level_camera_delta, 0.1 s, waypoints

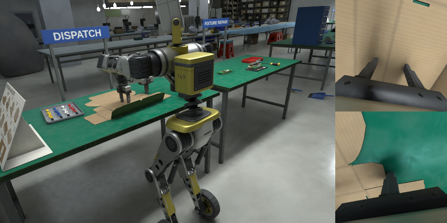R -183 536 1626, 1 100 2, 71 -2 70, 0. L -315 537 1433, 0 100 0, 71 0 -71, 70. Base. Camera 552, -2 40 92, 100 4 0

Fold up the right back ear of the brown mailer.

R488505491500500500501 L501511499500499500501 B500500500
